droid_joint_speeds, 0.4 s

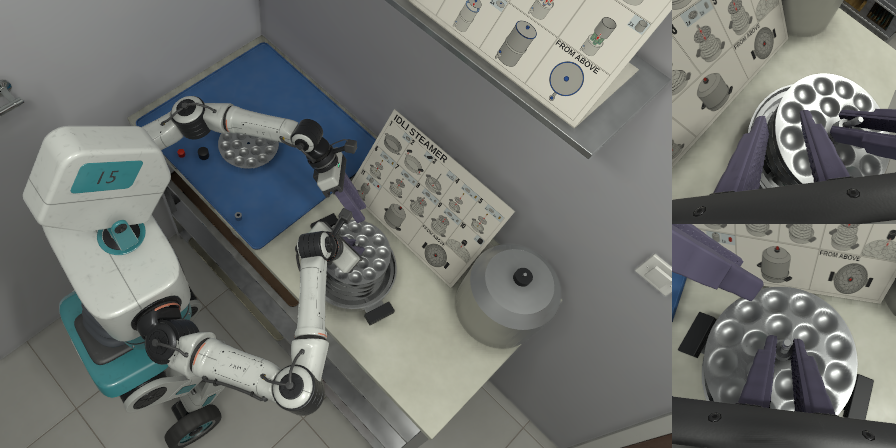R joints 123 58 -108 115 -97 68 50, 542 -241 1014, 57 8 -82, 15 -99 0, 17. L joints 101 -2 -85 52 -75 62 19, 603 -171 1036, 25 -59 -77, -62 -71 34, 38. Torso joints 289. Base. Camera 55 -707 2394, 31 35 -88, 82 -57 6

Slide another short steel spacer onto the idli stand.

[-0.02, 0.00, -0.01, 0.01, -0.02, -0.01, 0.01, 0.75, 0.00, 0.00, 0.00, -0.01, 0.00, 0.00, 0.00, 0.70, 0.000, 0.000, 0.000, 0.000]
